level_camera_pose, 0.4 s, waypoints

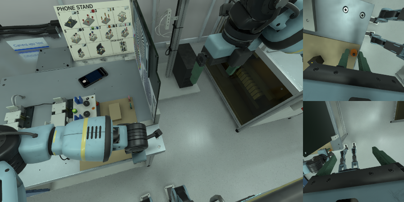R 188 307 267, 0 100 0, 95 0 30, 110. L -34 631 111, -1 100 -2, 24 -1 -97, 28. Base. Camera 655, 3 87 50, 100 -4 0
R547577317500600500595500530110 L492658278499600498524499403028 B500500500

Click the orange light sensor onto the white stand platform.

L492658278499600499524499403011
